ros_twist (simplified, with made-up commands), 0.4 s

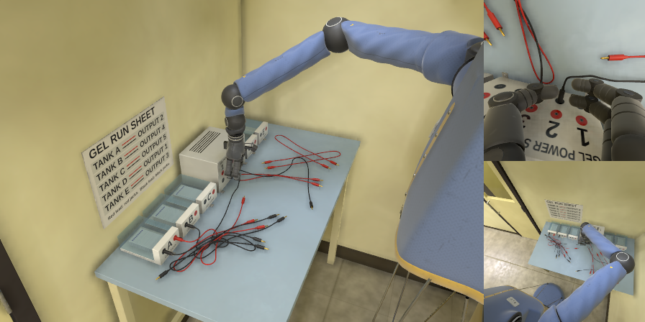R 848 -290 66, 6 -9 -99, -24 96 -11, 18, tips 0 -21 159, 15 21 160, -15 19 160. Base. Camera 136 843 1016, 43 -71 -55, -86 -51 -2

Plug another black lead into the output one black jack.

twist: {linear: {x: -0.090, y: 0.053, z: 0.030}, angular: {x: 0.02, y: 0.01, z: 1.39}}
gripper: {position: 0.017}
thumb: {thumb_x: 0.000, thumb_y: 0.000, thumb_z: 0.000}
index: {index_x: 0.000, index_y: -0.003, index_z: 0.000}
middle: {middle_x: 0.000, middle_y: 0.000, middle_z: 0.000}
cmd_vel: {linear: {x: 0.000, y: 0.000}, angular: {z: 0.000}}
